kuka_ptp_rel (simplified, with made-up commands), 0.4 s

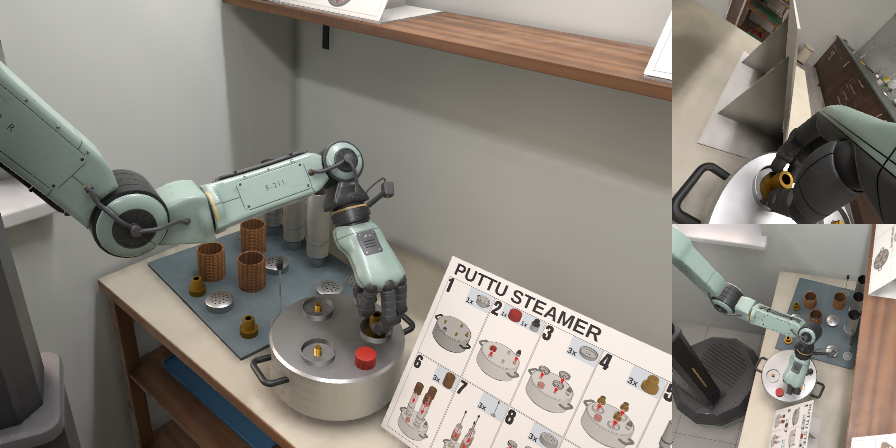R joints 81 28 68 -37 -98 88, 50 -594 135, 0 1 -100, -99 -10 0, 18, tips 18 38 149, 31 75 150, 7 74 149, -13 52 68. Torso joints 827. Base. Camera -641 -213 752, 80 -35 -49, -38 -92 3

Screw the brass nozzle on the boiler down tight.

PTP_REL {A1 3.30, A2 -9.80, A3 15.25, A4 7.20, A5 15.76, A6 -32.24}
GRIP(22.5)
SET_thumb({thumb_x 0.2, thumb_y -3.3, thumb_z 0.3})
SET_index({index_x 0.0, index_y 2.2, index_z 0.1})
SET_middle({middle_x -0.1, middle_y 4.3, middle_z 0.5})
